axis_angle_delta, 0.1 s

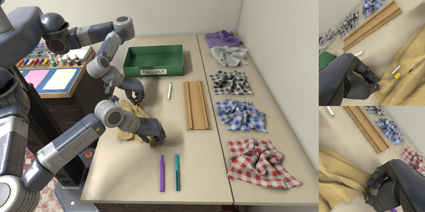R 513 -191 35, 0 0 -100, 91 42 0, 15, tips 15 33 123, 21 62 125, 4 63 125, -13 64 122, -28 66 110. L 434 9 40, -1 5 -100, -97 -23 0, 0, tips 16 -40 125, 23 -53 126, 8 -50 126, -12 -47 122, -27 -49 109. Base. Camera 602 -637 641, -7 71 -70, 100 4 -7

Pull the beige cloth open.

right position: -0.1 0.1 -0.9; rotation: 0.08 -0.41 -0.91 0.6; gripper: 1.8; thumb: 0.0 -0.3 0.1; index: 0.0 0.1 0.0; middle: 0.0 0.1 0.0; ring: 0.0 0.0 0.0; little: 0.0 0.0 0.0
left position: 0.0 0.0 0.0; gripper: 0.0; thumb: 0.4 -4.0 -2.3; index: -0.4 2.5 -1.2; middle: -0.3 1.1 -0.6; ring: 0.0 -0.1 -0.1; little: 0.0 0.0 0.0
